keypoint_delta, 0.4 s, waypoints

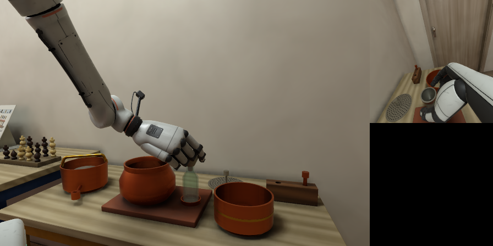R 8 192 709, 46 68 57, 79 -3 -61, 48, tips 22 19 177, 21 114 178, 9 62 104, -14 57 92, -30 55 83. Camera 371, 0 12 99, 100 2 0

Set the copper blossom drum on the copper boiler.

R489471488506499496498499501t500500500i500500500m500500501r500500500l500500501
